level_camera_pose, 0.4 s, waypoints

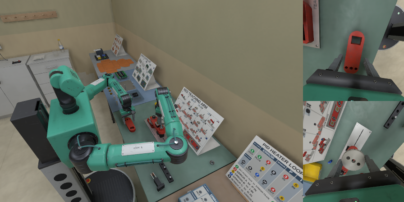R 42 728 807, 0 100 0, -45 0 -89, 71. L -217 862 951, 0 100 0, -90 0 -43, 68. Base. Camera 1713, -3 58 81, 100 4 0
R510682452500600500455500411071 L446716488500600500410500457068 B500500500

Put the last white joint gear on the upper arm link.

R509684455500600500463500407061
